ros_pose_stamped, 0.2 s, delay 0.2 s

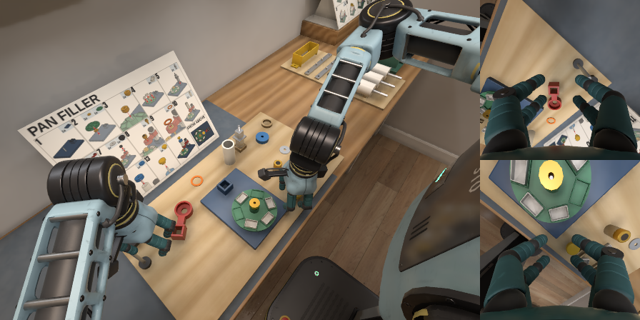R 316 -30 81, 7 -3 -100, 73 -68 7, 34, tips 19 -26 131, 19 25 131, -19 25 131, -19 -25 131. L 459 275 135, -1 0 -100, 78 62 -1, 43, tips 18 30 131, 19 -29 131, -19 -29 131, -19 29 131. Base. Camera 204 262 608, 43 -43 -79, -74 -67 -3
right_pose: {position: {x: 0.3159, y: -0.0297, z: 0.0807}, orientation: {x: 0.917, y: 0.397, z: 0.025, w: 0.029}}
right_gripper: {position: 0.0344}
right_thumb: {thumb_x: 0.0187, thumb_y: -0.0256, thumb_z: 0.1313}
right_index: {index_x: 0.0186, index_y: 0.0249, index_z: 0.1308}
right_middle: {middle_x: -0.0186, middle_y: 0.0246, middle_z: 0.1307}
right_ring: {ring_x: -0.0186, ring_y: -0.0246, ring_z: 0.1307}
left_pose: {position: {x: 0.4588, y: 0.2753, z: 0.1350}, orientation: {x: -0.433, y: -0.901, z: 0.002, w: 0.003}}
left_gripper: {position: 0.0429}
left_thumb: {thumb_x: 0.0184, thumb_y: 0.0296, thumb_z: 0.1310}
left_index: {index_x: 0.0186, index_y: -0.0295, index_z: 0.1308}
left_middle: {middle_x: -0.0186, middle_y: -0.0294, middle_z: 0.1312}
left_ring: {ring_x: -0.0186, ring_y: 0.0291, ring_z: 0.1308}
base: {forward: 0.0000, left: 0.0000, turn_left: 0.000}

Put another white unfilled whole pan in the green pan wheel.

right_pose: {position: {x: 0.3232, y: -0.1049, z: 0.0806}, orientation: {x: 0.703, y: 0.708, z: 0.000, w: 0.070}}
right_gripper: {position: 0.0349}
right_thumb: {thumb_x: 0.0187, thumb_y: -0.0256, thumb_z: 0.1318}
right_index: {index_x: 0.0186, index_y: 0.0252, index_z: 0.1305}
right_middle: {middle_x: -0.0186, middle_y: 0.0252, middle_z: 0.1308}
right_ring: {ring_x: -0.0186, ring_y: -0.0252, ring_z: 0.1308}
left_pose: {position: {x: 0.4589, y: 0.2755, z: 0.1350}, orientation: {x: -0.433, y: -0.901, z: 0.002, w: 0.003}}
left_gripper: {position: 0.0433}
left_thumb: {thumb_x: 0.0184, thumb_y: 0.0298, thumb_z: 0.1311}
left_index: {index_x: 0.0186, index_y: -0.0298, index_z: 0.1309}
left_middle: {middle_x: -0.0186, middle_y: -0.0293, middle_z: 0.1312}
left_ring: {ring_x: -0.0186, ring_y: 0.0293, ring_z: 0.1309}
base: {forward: 0.0000, left: -0.0001, turn_left: 0.000}
